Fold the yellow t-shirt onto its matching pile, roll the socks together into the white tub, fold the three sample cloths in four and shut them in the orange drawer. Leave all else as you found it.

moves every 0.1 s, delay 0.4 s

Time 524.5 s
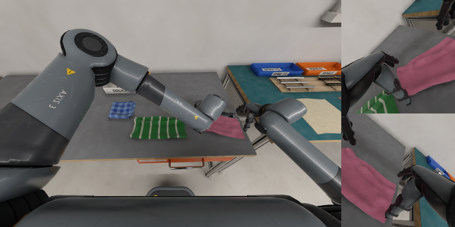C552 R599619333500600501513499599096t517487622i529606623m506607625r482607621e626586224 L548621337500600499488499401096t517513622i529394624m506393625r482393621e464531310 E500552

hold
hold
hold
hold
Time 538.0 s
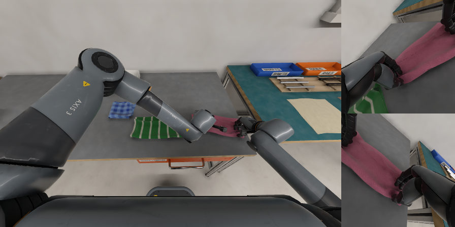C552 R598636325500600501514499599023t517527624i525566624m506565624r486564621e621590213 L547638334500600500478500402009t516466624i525440625m506441625r486443621e464541312 E500552

Rt500505500i500496500m500496501r501494500 Lt501496499i499508498m500507499
R501504500t500505500i500496500m500496500r501494500 Lt501494499i500504499m500502499
Rt500505500i500496500m500495500r501494499 L499503500t501488496i499507497m500503498
Rt500506500i500495500m500495500 Lt502481494i499510496m500504497
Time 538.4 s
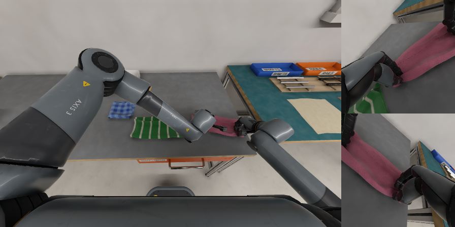C552 R598636324500600500514500599013t517532624i525562624m506560624r487556621e621590213 L547637334500600501478501402001t516463625i524446626m506445625r487449621e464541312 E500552

Rt500507499i500495500m500495500 Lt503477492i499512495m500507497
R501504499t500503499i499494500m500495500r500499500 Lm500507497
Ri499493500m500499500
R501504500i499492498 L500504500
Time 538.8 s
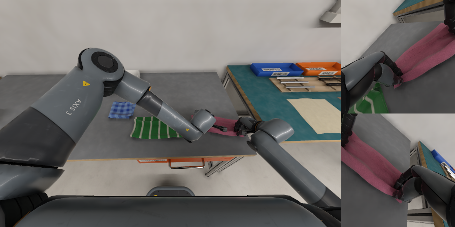C552 R598636325500600500513500599005t517535624i524558625m506555625r487549621e621590213 L547637334500600500478500402000t516463625i524447626m506446625r487453621e464541312 E500552

Rt501511498i500495498m500497499
Rt502517495i500494497m500495498 L500503500
Rt502523492i499492496m500493497
Rt502523492
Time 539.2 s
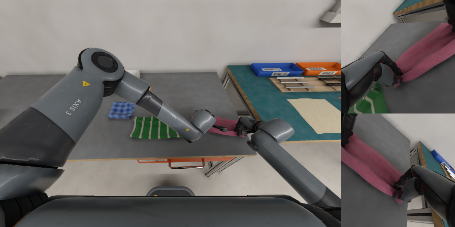C552 R598635324500600500513500599002t517535625i524553626m506553625r487548621e621590213 L547637334500600500478500402000t516462625i524447626m506446625r487453621e464541312 E500552

hold
hold
hold
R501503499
hold
R501504500
hold
hold
hold
hold
hold
R501503500
hold
R501504500
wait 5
R501495502 L499496502
R501486505 L499488503
R500479509 L499481505500499500500
R499476511500499500500m500495498 L499478506500498500500
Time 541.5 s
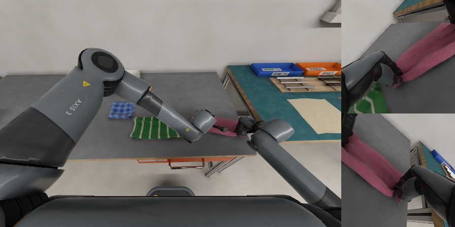C552 R598635324500600500513500599000t516536625i524550625m506552625r487547621e621590213 L547637334500600500478500402000t516462625i524447626m506446625r487453621e464541312 E500552

R499476515500498500500 L498477510500497500500e497484498
R499478519500498500500 L497478513499497500500
R498479524500497500500i499491496 L497478516499496500500
R497478526500496500500 L497478518500494500500
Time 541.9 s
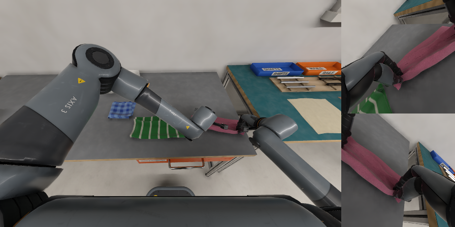C552 R598630326500600500514500599000t516536625i524550625m506551624r487547621e622589215 L546633334500600500479500402000t516461625i524447626m506445626r487453621e462538311 E500552

R497478525500496500500 L497478517500494501500
R498477524500497500500 L496477516500495501500
R498477522500497500500 L496477514500495500500e498486497
R497477520501497500500 L497478513500495500500
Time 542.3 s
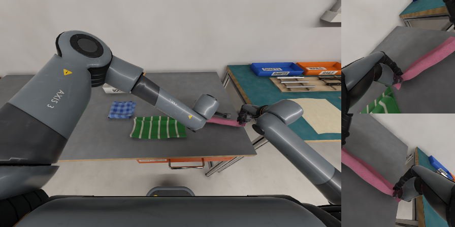C552 R597620334500600500510500599000t516536625i524550625m506550625r487547621e625587226 L546623340500600499484499401000t516461625i524447626m506445626r487453621e460532311 E500552

R497479518501497500500 L498479512500495500500
R498480517500497500500 L498481510500496500500
R499482514500497500500 L497483509501496500500
R498486511 L498486507500497500500
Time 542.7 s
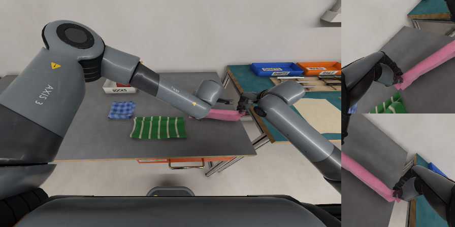C552 R596611344500600499505501600000t516536625i524550625m506550625r487547621e627584238 L544613347500600499492499400000t516461625i524447626m506445626r487453621e459527310 E500552

R498492506 L499492504
R500497502
hold
hold
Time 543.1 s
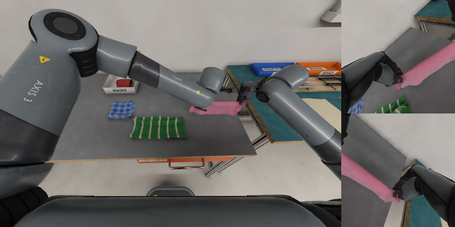C552 R595602352500600499500501600000t516536625i524550625m506550625r487547621e628581247 L543605352500600500499500400000t516461625i524447626m506445626r487453621e458524309 E500552

hold
hold
hold
hold
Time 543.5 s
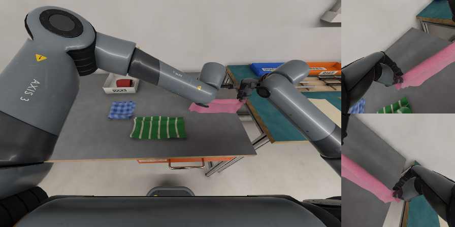C552 R595600353500600500500500600000t516536625i524550625m506550625r487547621e628580249 L543603353500600499500499400000t516461625i524447626m506445626r487453621e458523308 E500552

hold
hold
hold
hold
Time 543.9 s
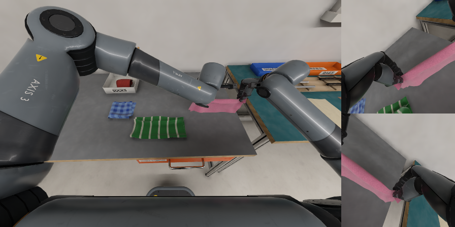C552 R595600353500600500500500600000t516536625i524550625m506550625r487547621e628580249 L543603353500600499500499400000t516461625i524447626m506445626r487453621e458523308 E500552

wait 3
R500505500500499500500 L500505500
R500511500 L500511500501499500500
R500515501 L500515501
R500515501 L500516501
R500516501 L500516502e504506501
R500517502 L499517502
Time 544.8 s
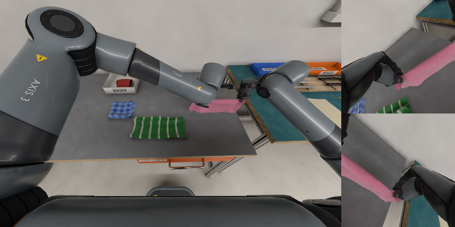C552 R595601353500600500499500600000t516536625i524550625m506550625r487547621e628580249 L543604353500600499500499400000t516461625i524447626m506445626r487453621e459524309 E500552

R500518503 L500517503
R500518505 L500518505
R500518510499500500500 L500518510499500500500
R500518514498500500500 L500518514497500500500
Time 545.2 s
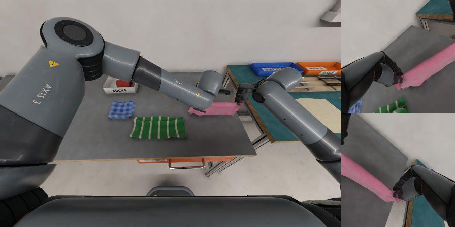C552 R595608354500600500499500600000t516536625i524550625m506550625r487547621e627582248 L543611354500600500501500400000t516461625i524447626m506445626r487453621e460527309 E500552

R500517517497500500500 L499517517496500499500
R500517518496500500500 L499517518496500499500
R499516519496500500500 L500516520497500500500e509513500
R500515520497500500500 L500515520496500500500e511514500
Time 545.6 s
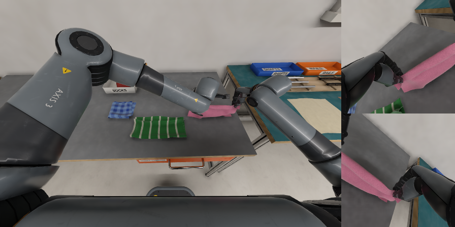C552 R595615356500600499499501600000t516536625i524550625m506550625r487547621e625585249 L543618356500600500501500400000t516461625i524447626m506445626r487453621e462532310 E500552

R500514522498500500500 L500513521497500500500e509514499
R500512523498500500500 L499512523498500500500e512516499
R500509525 L499510526
R500505525 L500505525
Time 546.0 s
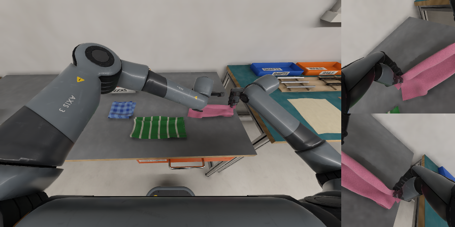C552 R595623364500600493499507600000t516536625i524550625m506550625r487547621e622587257 L543626364500600494501494400000t516461625i524447626m506445626r487453621e465538311 E500552

R500496515502500500500 L500495515
R500484505503500500500 L500484504503500500500
R500476497504500500500 L500476497505499500500
R500474493504500500500 L500474493504500500500
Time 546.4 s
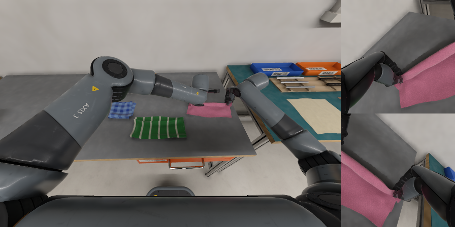C552 R595629374500599489499511599000t516536625i524550625m506550625r487547621e617588268 L543632374500599490501490401000t516461625i524447626m506445626r487453621e470546310 E500552

R500476490503500500500 L500475491503500500500e491478500
R500478488 L500478488502500500500e492479500
R500480487501500500500 L500480486501500500500e490481499
R500480487502500500500 L500481486501500500500e493483499
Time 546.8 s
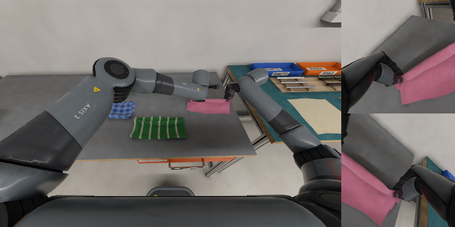C552 R595624378500600493499507600000t516536625i524550625m506550625r487547621e616587270 L543627377500600493501493400000t516461625i524447626m506445626r487453621e470544310 E500552

R499483486 L500482486502500500500
R500483487501500500500 L500483487
R500484488501500500500 L499484488501500500500
R500485489501500500500 L500486488
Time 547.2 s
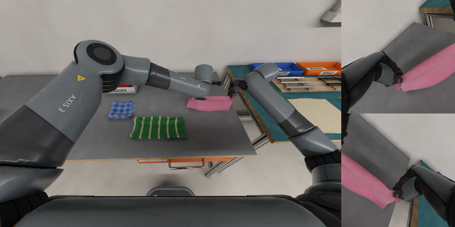C552 R595614373500600496499504600000t516536625i524550625m506550625r487547621e620585266 L543616373500600497501497400000t516461625i524447626m506445626r487453621e465535310 E500552

R500487489 L500487489501500500500
R500488490501500500500 L500488489
R500489491e505494494 L500489491
R499490492e505493494 L500491492
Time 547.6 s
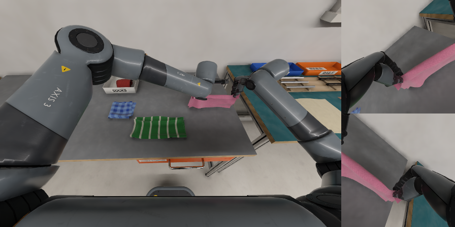C552 R595606368500600499499501600000t516536625i524550625m506550625r487547621e623583261 L543609367500600499501499400000t516461625i524447626m506445626r487453621e462529310 E500552

R499495495 L500495495
R500498498
hold
L500500500
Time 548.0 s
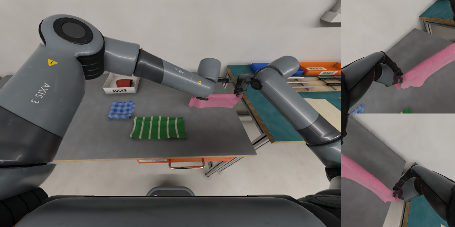C552 R595601363500600500499500600000t516536625i524550625m506550625r487547621e625581258 L543604363500600500501500400000t516461625i524447626m506445626r487453621e460526309 E500552

hold
hold
hold
hold
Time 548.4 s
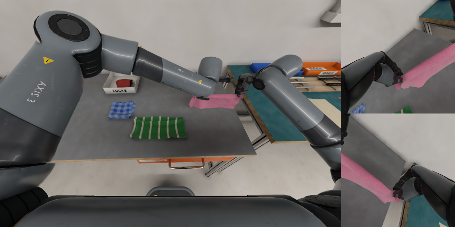C552 R595600362500600500499500600000t516536625i524550625m506550625r487547621e626580257 L543603362500600500501500400000t516461625i524447626m506445626r487453621e460525309 E500552

hold
hold
hold
hold
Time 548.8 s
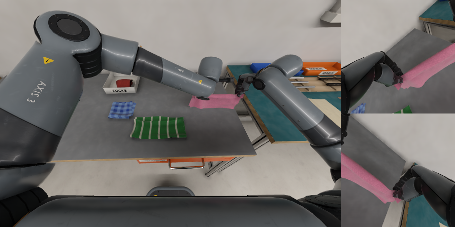C552 R595600362500600500499500600000t516536625i524550625m506550625r487547621e626580257 L543603362500600500501500400000t516461625i524447626m506445626r487453621e460525309 E500552

hold
hold
hold
hold
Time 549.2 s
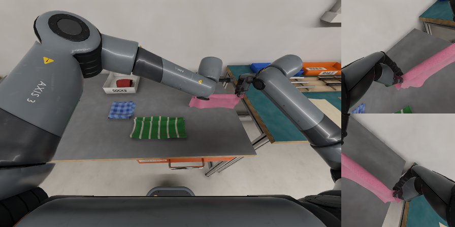C552 R595600362500600500499500600000t516536625i524550625m506550625r487547621e626580257 L543603362500600500501500400000t516461625i524447626m506445626r487453621e460525309 E500552

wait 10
R500506499 L500506499
R500513498 L500513498
R500517497 L500517496
R500517495 L500517495e503505501
R500516493500501500500 L500517493
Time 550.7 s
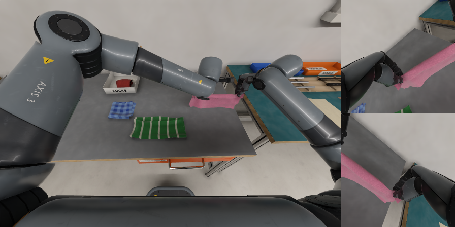C552 R595600362500600500499500600000t516536625i524550625m506550625r487547621e626580257 L543603362500600500501500400000t516461625i524447626m506445626r487453621e460525309 E500552

R500516490 L500515491
R500514487499500500500 L499514487
R500512484498500500500 L499513484498500501500
R500511480496500500500 L500511480496500501500
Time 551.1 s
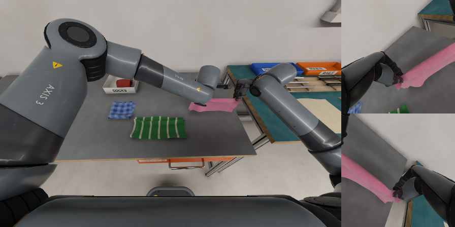C552 R595607360500600500499500600000t516536625i524550625m506550625r487547621e626582254 L543610360500600500501500400000t516461625i524447626m506445626r487453621e461527309 E500552

R499510477495500500500 L500510477495500500500
R500510475494500500500 L500510475494500500500e499500500
R500510475493500500500 L499511476493500500500
R500511476491500500500 L500511476492500500500
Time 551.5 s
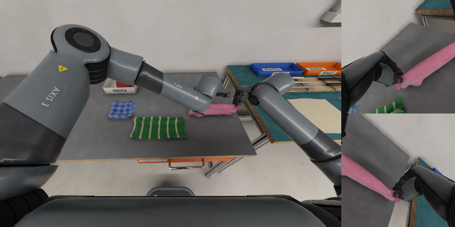C552 R595613354500600498500502600000t516536625i524550625m506550625r487547621e626584248 L543616354500600498501498400000t516461625i524447626m506445626r487453621e461530310 E500552

R500511477490500500500 L500511477490500500500
R500511479489500500500 L500510480489501500500
R500510481489500500500 L500510482489501500500
R500508484489500500500 L500509484490500500500e500505501
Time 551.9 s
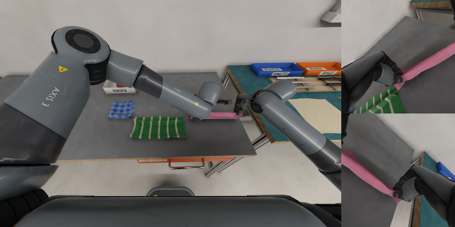C552 R595618344500599489500511599000t516536625i524550625m506550625r487547621e627583242 L543620343500599489501489401000t516461625i524447626m506445626r487453621e461530310 E500552

R500507487490500500500 L500507486490500500500e501502500
R500507489491500500500 L500507488491500500500e500506501
R500507490491500500500 L500507490491500500500e499507501
R500507491492500500500 L500508491492500500500
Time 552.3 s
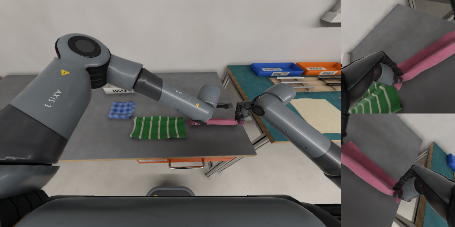C552 R595622334500596474500526596000t516536625i524550625m506550625r487547621e628582239 L543625334500596474500474404000t516461625i524447626m506445626r487453621e460534311 E500552

R500509491493499500500 L500509491493500500500
R500510492494499500500 L500510492494500500500
R500510494495500499500 L500511494495500500500
R499507496 L500507497
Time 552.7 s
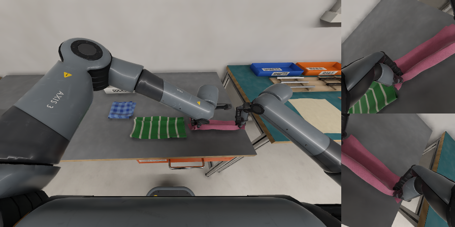C552 R595625329500592461500539592000t516536625i524550625m506550625r487547621e629580241 L543628328500592461501461408000t516461625i524447626m506445626r487453621e460535311 E500552

hold
L499500499
hold
hold
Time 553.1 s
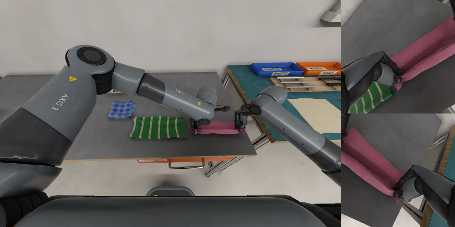C552 R595629326501588453500547588000t516536625i524550625m506550625r487547621e629581242 L543632325500588453500453412000t516461625i524447626m506445626r487453621e460539312 E500552

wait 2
R500501500504500501500 L500501501504500500500
R500503501508500501500 L500502501508500500500
R500504500512500500500 L500503500512500500500
R500504500514500500500 L499503500514500500500
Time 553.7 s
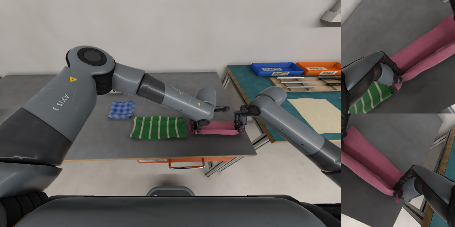C552 R595629325501588453500547588000t516536625i524550625m506550625r487547621e629581242 L543632325500588453500453412000t516461625i524447626m506445626r487453621e460539312 E500552

R500504500515500500500 L500503501515500500500
R500504500516500500500 L500504500516500500500
R500504499516500500500 L500503499516500500500e511496498
R500503499515500500500 L500502499515500500500
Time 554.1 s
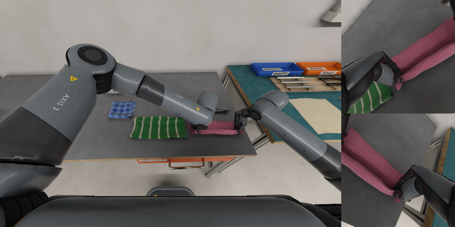C552 R595630326500593463499537593000t516536625i524550625m506550625r487547621e629582237 L543633325500593463501463407000t516461625i524447626m506445626r487453621e461538311 E500552

R500502498512500500500 L500502499512500499500
R500502499510500500500 L500502499510500499500
R500501500506500500500 L500502500506500500500
hold
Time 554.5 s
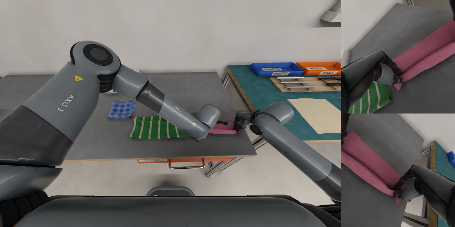C552 R595632327500599485499515599000t516536625i524550625m506550625r487547621e627584224 L543635326500599485501485401000t516461625i524447626m506445626r487453621e464537311 E500552

hold
hold
hold
L499501500
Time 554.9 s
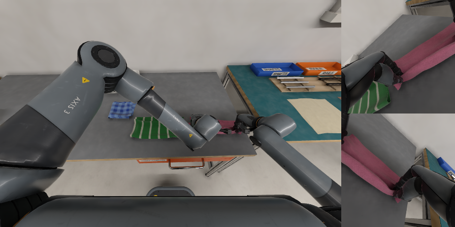C552 R595633327500600500499500600000t516536625i524550625m506550625r487547621e623587217 L543635327500600500500500400000t516461625i524446626m506445626r487453621e467537310 E500552

R500501500 L499502500
R500503500 L499503501
R500504500
R500505500 L499503500
L499504500
R500503500
